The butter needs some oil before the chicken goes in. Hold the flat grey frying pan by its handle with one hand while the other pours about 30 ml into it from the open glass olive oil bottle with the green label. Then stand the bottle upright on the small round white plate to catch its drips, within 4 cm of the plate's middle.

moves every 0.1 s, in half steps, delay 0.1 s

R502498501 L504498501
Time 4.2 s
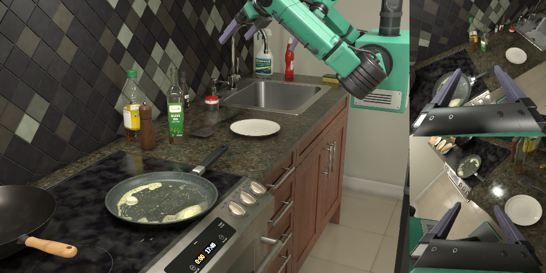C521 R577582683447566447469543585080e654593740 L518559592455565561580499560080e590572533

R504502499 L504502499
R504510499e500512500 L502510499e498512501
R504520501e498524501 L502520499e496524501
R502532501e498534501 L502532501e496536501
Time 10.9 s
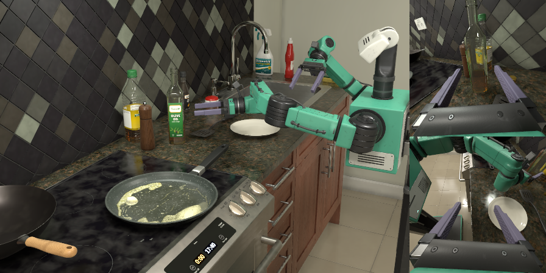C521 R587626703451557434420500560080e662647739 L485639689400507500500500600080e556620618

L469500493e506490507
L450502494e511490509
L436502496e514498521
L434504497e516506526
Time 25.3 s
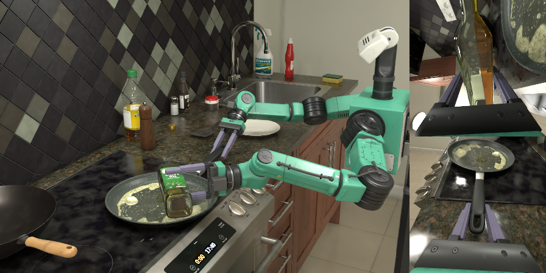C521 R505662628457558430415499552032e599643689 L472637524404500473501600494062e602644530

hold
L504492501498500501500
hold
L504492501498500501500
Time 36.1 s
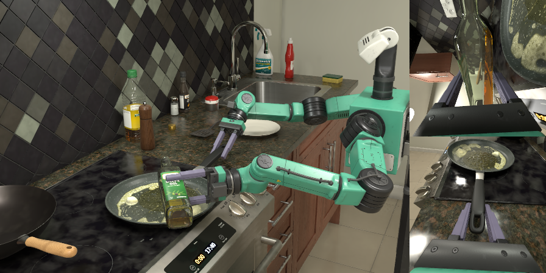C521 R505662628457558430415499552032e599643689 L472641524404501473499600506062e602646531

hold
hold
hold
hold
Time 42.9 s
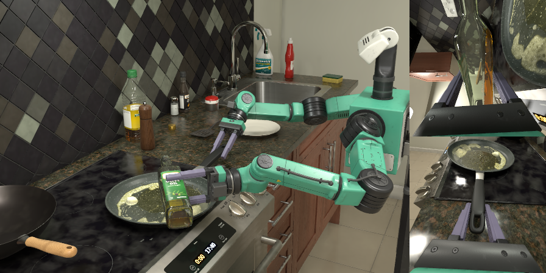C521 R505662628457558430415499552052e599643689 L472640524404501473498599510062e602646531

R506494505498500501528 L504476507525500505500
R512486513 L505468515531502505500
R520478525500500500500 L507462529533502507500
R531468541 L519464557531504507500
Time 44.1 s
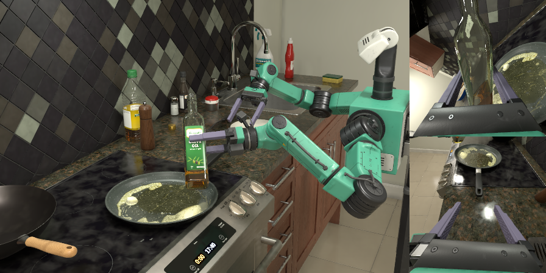C521 R529640661452559435419500559080e615645720 L487625569401505488496576565062e597651533

R570462581503512495500 L543474604517512501500e460476506
R570464581503512495500 L543474604517512501500e454466507
R572466581503512497500 L541476605517512501500e448454509
R573472583503514497500 L543478604517514501500
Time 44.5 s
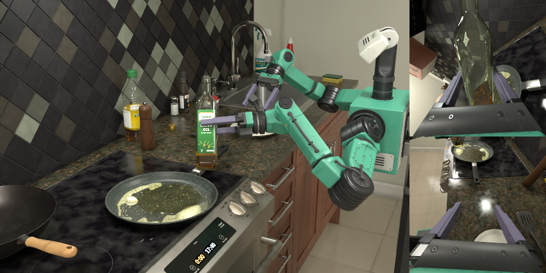C521 R543633679448562442426500567080e627643730 L495620592400506497501565576062e588644535

R573474585503514495500 L544482606516514499500
R573476585503512495500 L544484606516514499500
R573478585501510498500 L544488606516514499500
R573480585501510498500 L544490606516514499500
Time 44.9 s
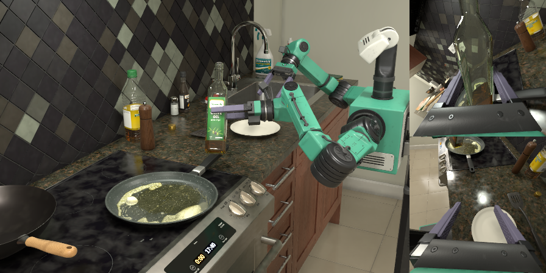C521 R558628697444564448432500574080e641641737 L504618615401506508510554583062e576626540

R575484584503510497500 L546490605516514499500e456402561
R575486584503508497500 L546492605518514497500e462408568
R573488585501506498500 L545492603518516497500e469420578
R573490585501504498500 L544494606518516497500
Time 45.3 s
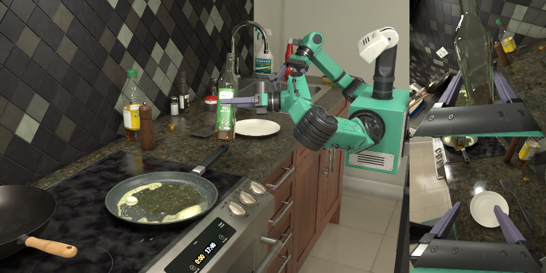C521 R573625716442566453437500578080e656640740 L512617638402507519520542588062e567607554

R573494583502504499500 L543494604516516497500
R566496576500504500500 L544494606517518495500
R559496566 L545496603517518495500e485470584
R544498550 L545498603517518495500e490474584
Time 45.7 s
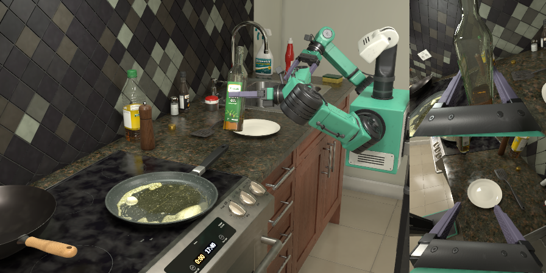C521 R587625733441566455439500580080e667638740 L521616661405507532532529590062e562598573

R528498531 L545500601519520492500e491486582
R515498514 L543506602519520492500e490496578
L542510600519520492500e492506578
L544516600518522490500e492512573
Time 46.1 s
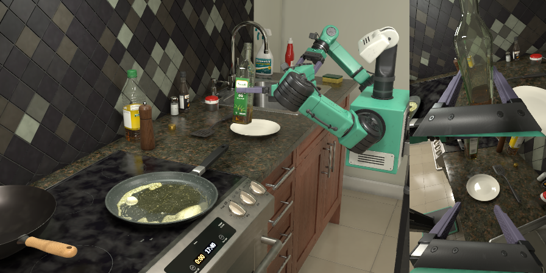C521 R590625738441566455439500580080e669637740 L530619685411507545546514588062e560596591

Re492504500 L544522598518524490500e495518568
L543530596514524492500e497522566
L539538591509524495500e500528563
L532546574504520499500e503528558
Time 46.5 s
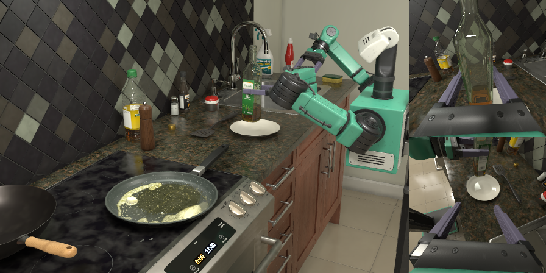C521 R590625738441567455439500579080e669637740 L539626707421507561561501579062e559601606

L524550551502512499500
L514540527500506500500
L505532511
L500522500
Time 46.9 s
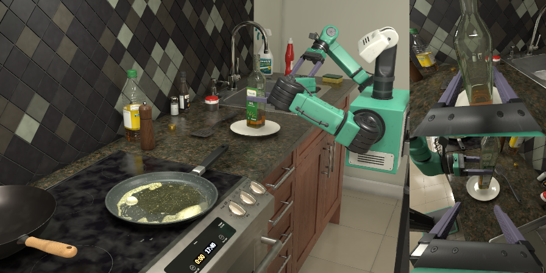C521 R590625738441567455439500579080e669637740 L542636715425508565565500576062e559606614

L501518496
L501508496
hold
hold
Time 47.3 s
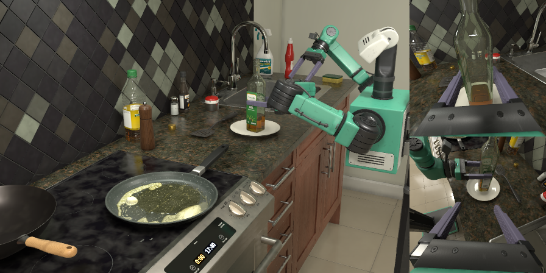C521 R590625738441567455439500579080e669637740 L542639715425508565565501576062e559607615

L501496496502500501500
hold
R500498494
R500498492
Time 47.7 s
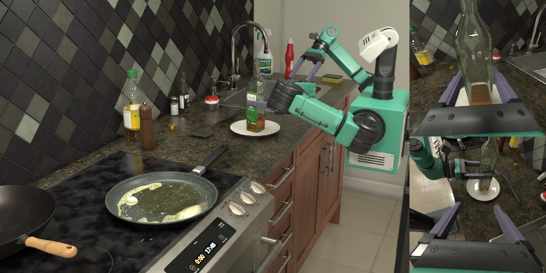C521 R590625737441567455439500579080e669637740 L542639715425507565565500576062e559607615

hold
hold
R501498496
hold
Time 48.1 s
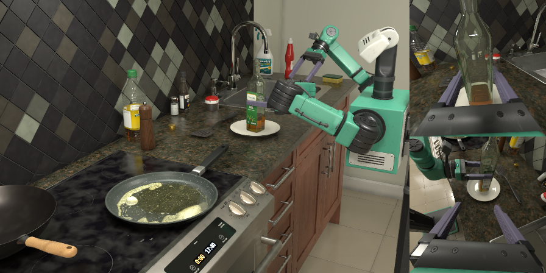C521 R590625737441567455439500579080e669637740 L542639715425507565565500576062e559607615

hold
hold
hold
hold
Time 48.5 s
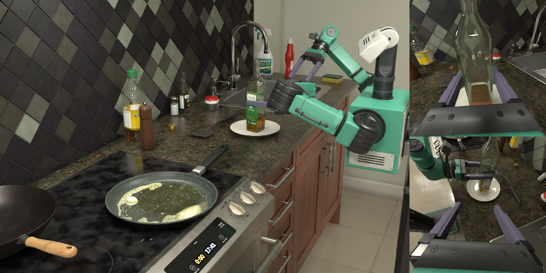C521 R590625737441567455439500579080e668637740 L542639715425507565565500576062e559607615

hold
hold
hold
hold
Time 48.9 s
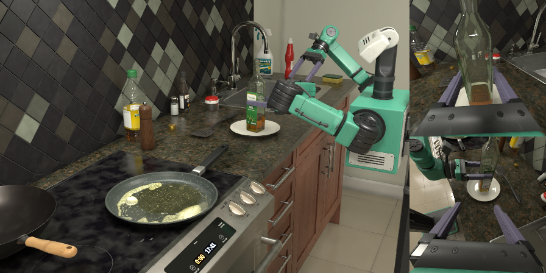C521 R590625737441567455439500579080e668637740 L542639715425507565565500576062e559607615

hold
hold
hold
hold
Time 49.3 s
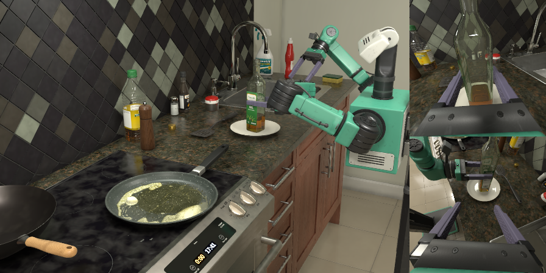C521 R590625737441567455439500579080e668637740 L542639715425507565565500576062e559607615

hold
hold
hold
hold
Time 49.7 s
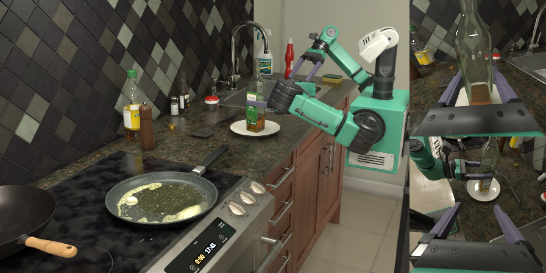C521 R590625737441567455439500579080e668637740 L542639715425507565565500576062e559607615

hold
hold
hold
hold
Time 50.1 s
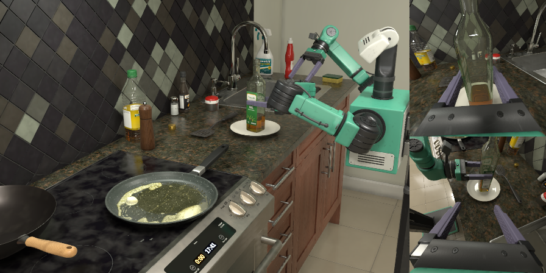C521 R590625737441567455439500579080e668637740 L542639715425507565565500576062e559607615

hold
hold
hold
hold
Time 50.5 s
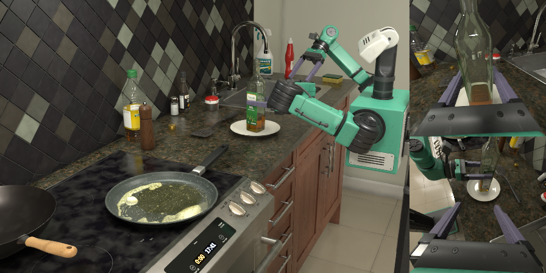C521 R590625737441567455439500579080e668637740 L542639715425507565565500576062e559607615

hold
hold
hold
hold
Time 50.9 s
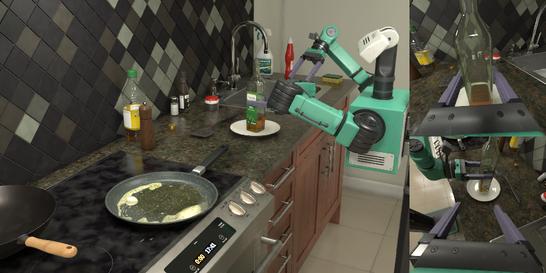C521 R590625737441567455439500579080e668637740 L542639715425507565565500576062e559607615

hold
hold
hold
hold
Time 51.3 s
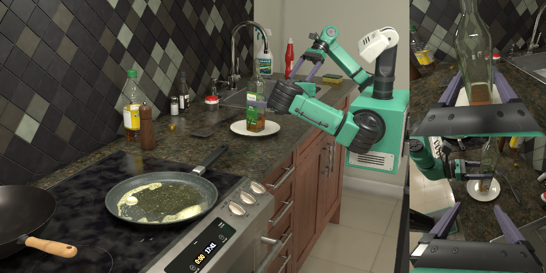C521 R590625737441567455439500579080e668637740 L542639715425507565565500576062e559607615

hold
hold
hold
hold
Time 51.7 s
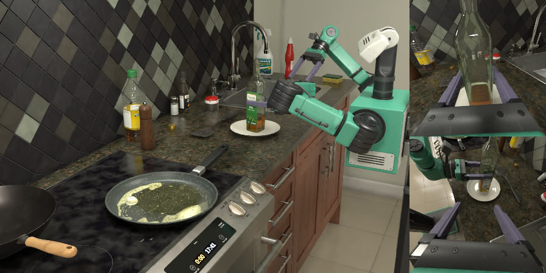C521 R590625737441567455439500579080e668637740 L542639715425507565565500576062e559607615

L499498498500500500518
hold
hold
hold
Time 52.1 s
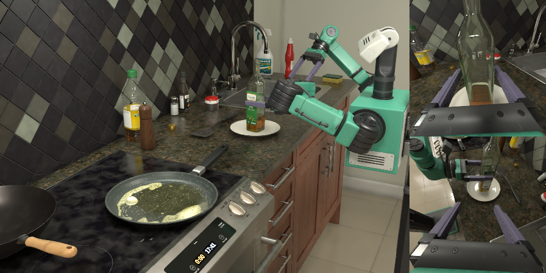C521 R590625737441567455439500579080e668637740 L542639715424507565565500576080e559607615

hold
hold
L506500492
L512498486
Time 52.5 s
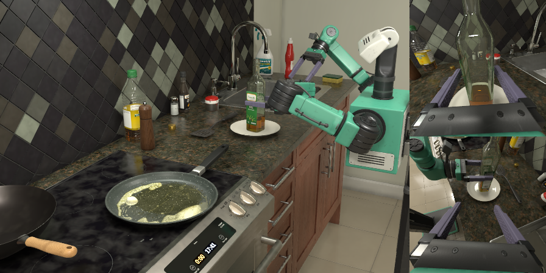C521 R590625737441567455439500579080e668637740 L542639715425507565565500576080e559607615

L522492477
L534488467
L542482460e505480490
L549474454e509474489
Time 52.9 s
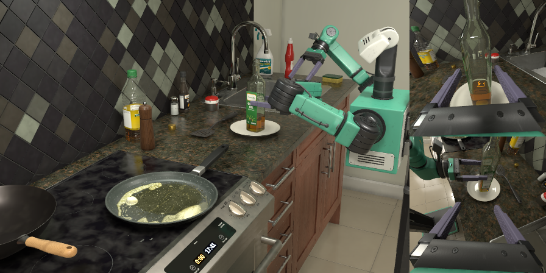C521 R590625737441567455439500579080e668637740 L549637709425507565566500575080e559604612

L549468454
L542464458
L532466468
L520472477
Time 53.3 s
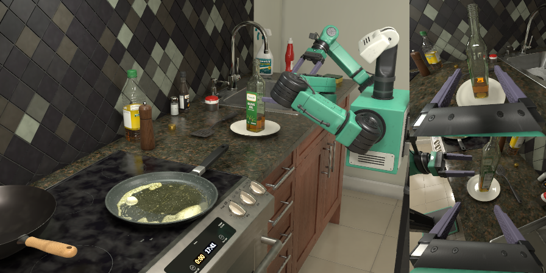C521 R590625737441567455439500579080e668637740 L558630701425507565566500575080e561600609

L513482488
L507490494
hold
hold
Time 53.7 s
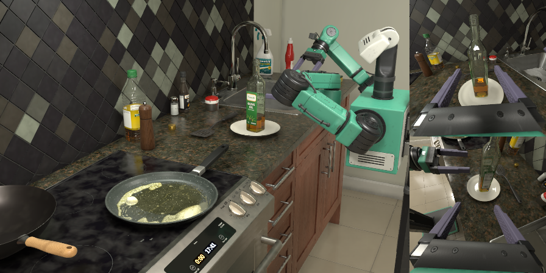C521 R590625737441567455439500579080e668637740 L560628700425507565565500576080e561599609

hold
hold
L501498496
L498500494
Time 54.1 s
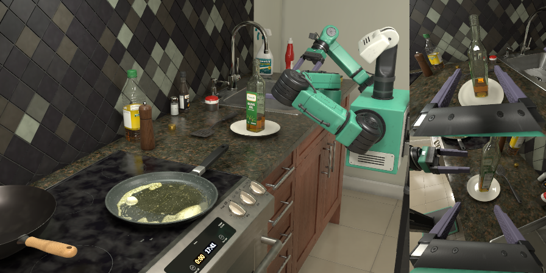C521 R590625737441567455439500579080e668637740 L560628700425507565565500576080e561599608

L498500494
hold
hold
hold
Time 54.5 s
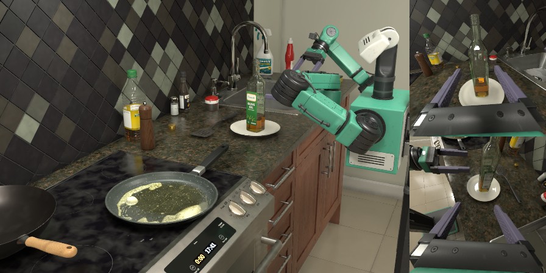C521 R590625737441567455439500579080e668637740 L560628699425507565565500576080e561599608

hold
hold
hold
hold
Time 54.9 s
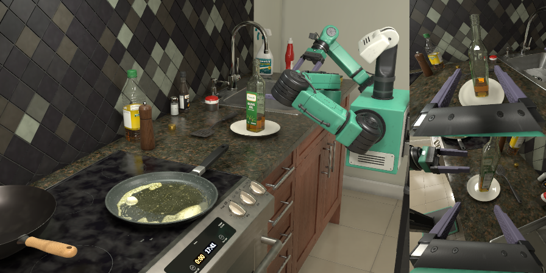C521 R590625737441567455439500579080e668637740 L560628699425507565565500576080e561599608

hold
hold
hold
hold
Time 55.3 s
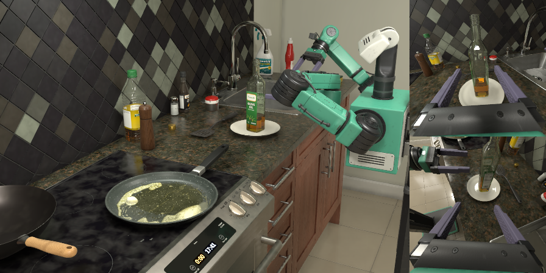C521 R590625737441567455439500579080e668637740 L560628699425507565565500576080e561599608

hold
hold
hold
hold
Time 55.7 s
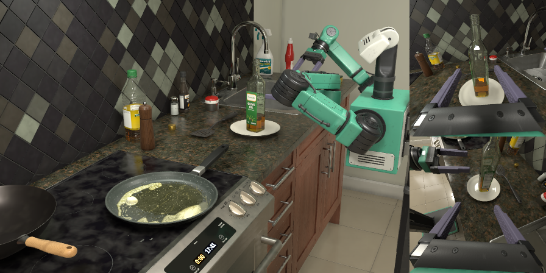C521 R590625737441567455439500579080e668637740 L560628699425507565565500576080e561599608

hold
hold
hold
hold
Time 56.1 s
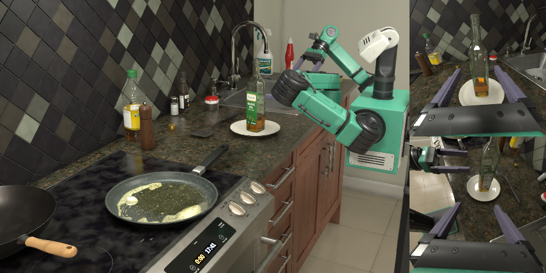C521 R590625737441567455439500579080e668637740 L560628699425507565565500576080e561599608

done
